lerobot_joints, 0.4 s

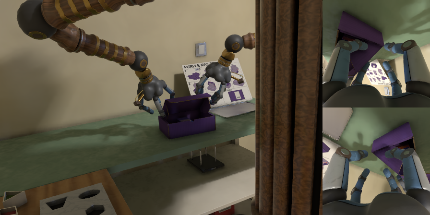R joints 48 71 -104 114 52 -59 -27, 681 -57 996, 37 34 -86, -24 93 27, 72, tips 0 -46 179, 46 2 179, 2 46 179, -45 0 179. L joints 59 84 -117 115 55 -38 -26, 676 186 978, 41 -37 -83, 21 93 -31, 72, tips 0 46 179, 47 0 179, -1 -46 179, -46 0 179. Torso joints 467. Base. Camera -524 498 1299, 94 -25 -25, -28 -96 -9
{"right_j1.pos": 47.7, "right_j2.pos": 71.1, "right_j3.pos": -103.9, "right_j4.pos": 113.9, "right_j5.pos": 51.8, "right_j6.pos": -58.9, "right_j7.pos": -26.9, "right_grip.pos": 37, "right_thumb_x.pos": 0.0, "right_thumb_y.pos": -46.1, "right_thumb_z.pos": 179.3, "right_index_x.pos": 46.2, "right_index_y.pos": 1.8, "right_index_z.pos": 178.8, "right_middle_x.pos": 1.8, "right_middle_y.pos": 45.6, "right_middle_z.pos": 178.8, "right_ring_x.pos": -45.2, "right_ring_y.pos": -0.3, "right_ring_z.pos": 178.9, "left_j1.pos": 59.4, "left_j2.pos": 83.9, "left_j3.pos": -117.2, "left_j4.pos": 115.5, "left_j5.pos": 54.6, "left_j6.pos": -37.7, "left_j7.pos": -26.3, "left_grip.pos": 37, "left_thumb_x.pos": 0.0, "left_thumb_y.pos": 45.7, "left_thumb_z.pos": 179.3, "left_index_x.pos": 47.1, "left_index_y.pos": -0.3, "left_index_z.pos": 179.2, "left_middle_x.pos": -1.2, "left_middle_y.pos": -46.3, "left_middle_z.pos": 179.5, "left_ring_x.pos": -45.8, "left_ring_y.pos": -0.1, "left_ring_z.pos": 179.2, "t1.pos": 467.0, "forward.pos": 0.0, "left.pos": 0.0, "turn_left.pos": 0.0}

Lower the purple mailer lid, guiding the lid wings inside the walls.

{"right_j1.pos": 41.4, "right_j2.pos": 80.5, "right_j3.pos": -99.6, "right_j4.pos": 112.4, "right_j5.pos": 67.7, "right_j6.pos": -68.2, "right_j7.pos": -35.2, "right_grip.pos": 37, "right_thumb_x.pos": 0.0, "right_thumb_y.pos": -46.1, "right_thumb_z.pos": 179.3, "right_index_x.pos": 45.6, "right_index_y.pos": -0.1, "right_index_z.pos": 179.3, "right_middle_x.pos": 0.5, "right_middle_y.pos": 45.8, "right_middle_z.pos": 178.8, "right_ring_x.pos": -45.5, "right_ring_y.pos": -0.4, "right_ring_z.pos": 179.0, "left_j1.pos": 59.3, "left_j2.pos": 83.9, "left_j3.pos": -117.2, "left_j4.pos": 115.5, "left_j5.pos": 54.4, "left_j6.pos": -37.9, "left_j7.pos": -26.2, "left_grip.pos": 37, "left_thumb_x.pos": 0.0, "left_thumb_y.pos": 45.8, "left_thumb_z.pos": 179.3, "left_index_x.pos": 45.1, "left_index_y.pos": -1.5, "left_index_z.pos": 178.2, "left_middle_x.pos": 3.0, "left_middle_y.pos": -45.3, "left_middle_z.pos": 178.3, "left_ring_x.pos": -45.8, "left_ring_y.pos": -0.1, "left_ring_z.pos": 179.5, "t1.pos": 466.8, "forward.pos": 0.0, "left.pos": -0.1, "turn_left.pos": 0.0}
